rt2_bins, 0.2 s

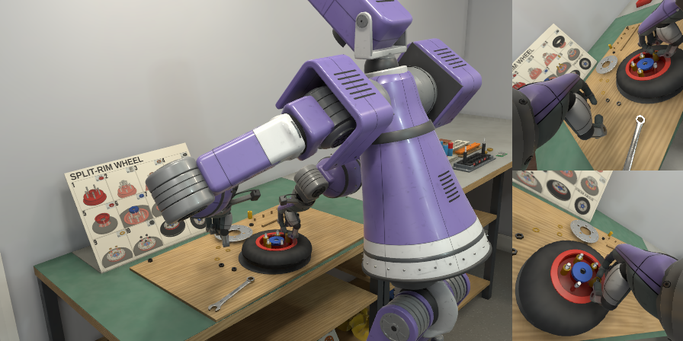R 336 -27 65, 0 0 -100, 94 -35 0, 3, tips 17 33 106, 19 58 108, 7 45 63, -10 43 56. L 357 196 122, 0 0 -100, -86 50 0, 13, tips 17 -27 107, 17 -67 108, 7 -44 74, -10 -40 66. Base. Camera -591 967 709, 69 -65 -31, -70 -71 -5

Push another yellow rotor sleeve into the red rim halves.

0 128 128 123 128 128 128 255 129 128 128 128 128 128 128 128 128 128 128 128 128 128 128 128 128 128 220 128 128 128 128 128 128 128 128 128 128 128 128 128 128 128
